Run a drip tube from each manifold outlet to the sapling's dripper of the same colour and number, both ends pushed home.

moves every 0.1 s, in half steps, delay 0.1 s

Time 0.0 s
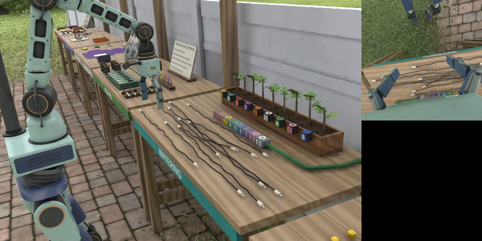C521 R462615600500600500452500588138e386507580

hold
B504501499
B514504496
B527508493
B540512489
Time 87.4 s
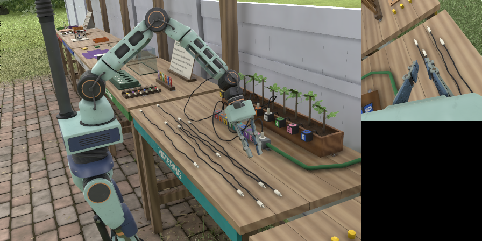C521 R555656563524581446404513476024e476541621

R525546449472480508500
R518542464482486505500
R512534476491492501500
R506518487
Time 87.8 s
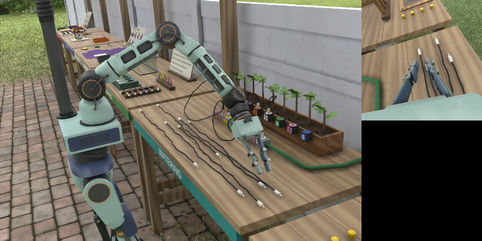C521 R560665552527572436407501462024e484556624

hold
R501500503
hold
hold
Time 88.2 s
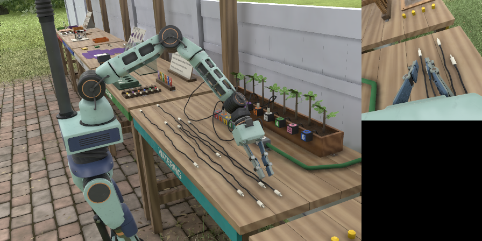C521 R561668549528571435408500460024e485558624

R509504486500500500497
R516508469
R524518457
R528522452
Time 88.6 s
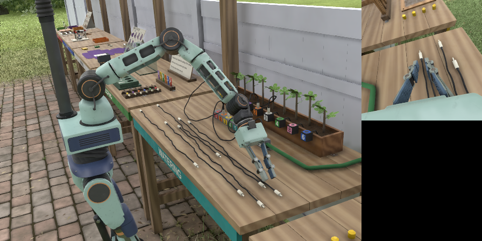C521 R563670545528571435408500461021e486560622

R522524459
R516524469
R507524483
R502520492
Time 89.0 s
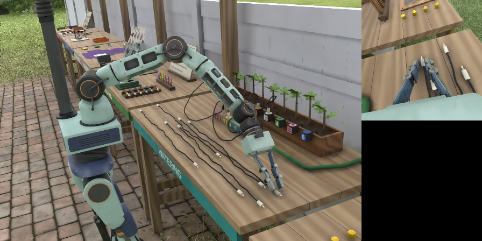C521 R568675537528571435408500461021e489567613

R503510499
hold
hold
R499502502500500500479
hold
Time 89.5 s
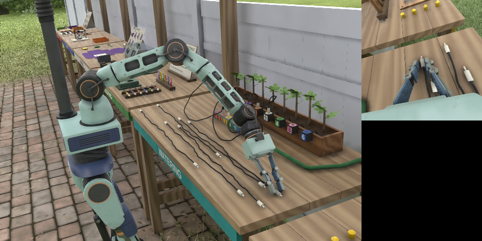C521 R568677536528571435408500460021e490569613

hold
hold
hold
hold
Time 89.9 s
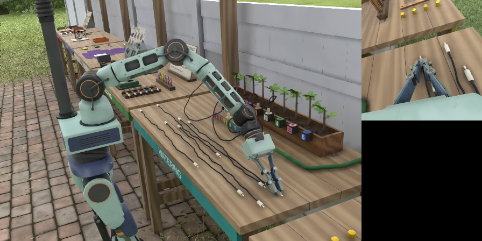C521 R568677537528571435408500460011e490569613

hold
hold
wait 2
R499502497
hold
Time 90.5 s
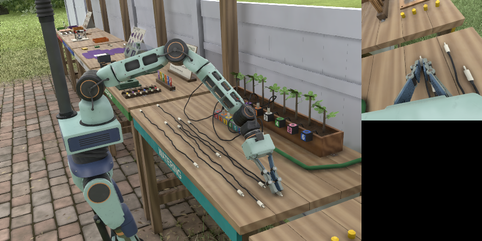C521 R568677537528571435408500460010e490569613

hold
hold
R501490503505504497500
R504476506512510495500
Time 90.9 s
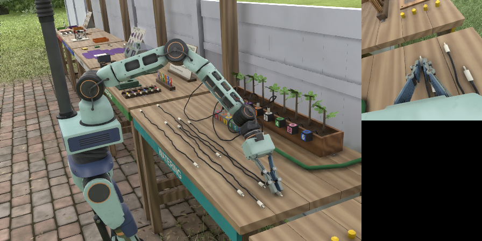C521 R568677537528571435408500461010e490569613

R505460510519516493500
R504454514526520491500
R503450516529520488500
R505446518529520488500
